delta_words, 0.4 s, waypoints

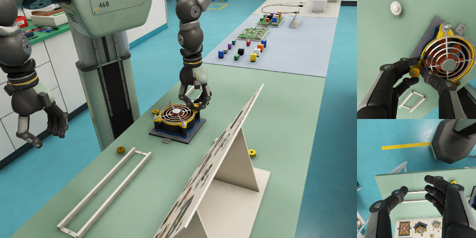R -369 410 592, 0 100 0, 46 0 89, 36, tips 0 -28 145, 23 25 146, 0 26 146, -23 26 147. L 23 495 848, 3 100 0, -100 3 -1, 17, tips 0 15 144, 23 -5 143, 0 -20 148, -23 0 142. Base. Camera 573, -4 54 84, 100 8 0

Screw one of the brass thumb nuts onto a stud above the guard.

R near 1 close 1t500499500i500500500m500500500r500500500 L right 3 near 2 cw 1 close 15t500483493i500500500m500523491r500493503 B500500500
